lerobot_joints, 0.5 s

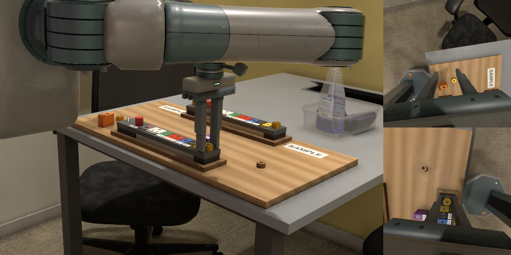R joints 88 27 -97 122 -96 84 1, 471 -69 73, 0 0 -100, -100 -8 0, 34. L joints 94 80 -88 122 94 -95 -42, 450 460 165, 0 0 -100, 99 11 0, 56. Torso joints 622. Camera -299 -988 497, 59 75 -30, 79 -61 2
{"right_j1.pos": 88.3, "right_j2.pos": 27.2, "right_j3.pos": -97.3, "right_j4.pos": 122.1, "right_j5.pos": -95.9, "right_j6.pos": 84.0, "right_j7.pos": 0.7, "right_grip.pos": 27, "left_j1.pos": 94.0, "left_j2.pos": 80.2, "left_j3.pos": -88.0, "left_j4.pos": 121.7, "left_j5.pos": 93.5, "left_j6.pos": -94.7, "left_j7.pos": -41.9, "left_grip.pos": 43, "t1.pos": 622.4}

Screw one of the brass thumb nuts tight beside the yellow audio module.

{"right_j1.pos": 90.6, "right_j2.pos": 27.1, "right_j3.pos": -99.8, "right_j4.pos": 122.2, "right_j5.pos": -95.0, "right_j6.pos": 81.6, "right_j7.pos": -72.8, "right_grip.pos": 27, "left_j1.pos": 94.1, "left_j2.pos": 80.2, "left_j3.pos": -88.0, "left_j4.pos": 121.7, "left_j5.pos": 93.6, "left_j6.pos": -94.9, "left_j7.pos": -41.9, "left_grip.pos": 43, "t1.pos": 621.5}
